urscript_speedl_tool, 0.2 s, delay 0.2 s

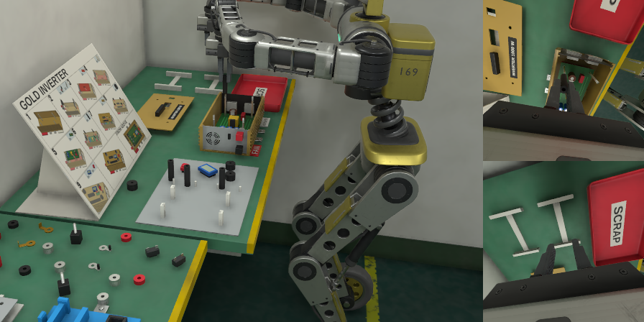R -79 574 1863, 0 100 -1, 99 0 -17, 33. L -32 569 1572, 0 100 0, 98 0 -17, 13. Base. Camera 710, 2 48 88, 100 -3 0

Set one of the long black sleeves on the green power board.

speedl(in_tool([0.000, 0.000, 0.000, 0.00, 0.00, 0.00]), a=5) # right
rq_move(178) # right
speedl(in_tool([0.001, -0.001, 0.025, 0.00, 0.00, 0.00]), a=5) # left
rq_move(255) # left
set_base([0.000, 0.000, 0.00])
